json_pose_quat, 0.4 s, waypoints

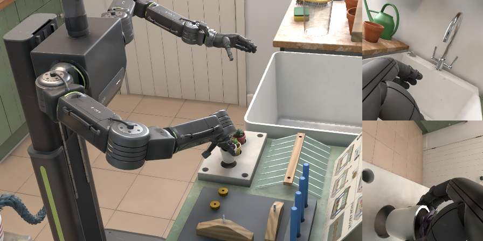R 483 -12 88, 35 35 -87, -71 71 -1, 43, tips 13 10 105, 21 65 105, 5 67 105, -9 35 48, -18 34 44. L 447 396 206, 70 -58 -43, -68 -73 -12, 81, tips 13 10 103, 18 -89 104, 3 -90 105, -11 -90 102, -24 -88 86. Base. Camera 820 -1308 1043, -29 79 -53, 95 29 -8
{"right": {"position": [0.483, -0.012, 0.088], "rotation": [0.237, -0.371, 0.893, 0.096], "gripper": 0.043, "thumb": [0.013, 0.010, 0.105], "index": [0.021, 0.065, 0.105], "middle": [0.005, 0.067, 0.105], "ring": [-0.009, 0.035, 0.048], "little": [-0.018, 0.034, 0.044]}, "left": {"position": [0.447, 0.396, 0.206], "rotation": [0.148, 0.774, -0.339, 0.515], "gripper": 0.081, "thumb": [0.013, 0.010, 0.103], "index": [0.018, -0.089, 0.104], "middle": [0.003, -0.090, 0.105], "ring": [-0.011, -0.090, 0.102], "little": [-0.024, -0.088, 0.086]}, "base": [0.000, 0.000, 0.000]}

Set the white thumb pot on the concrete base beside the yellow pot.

{"right": {"position": [0.481, -0.012, 0.064], "rotation": [0.244, -0.375, 0.890, 0.092], "gripper": 0.028, "thumb": [0.013, 0.026, 0.103], "index": [0.020, 0.057, 0.104], "middle": [0.005, 0.058, 0.103], "ring": [-0.008, 0.034, 0.048], "little": [-0.018, 0.033, 0.044]}, "left": {"rotation": [0.147, 0.773, -0.339, 0.515]}}
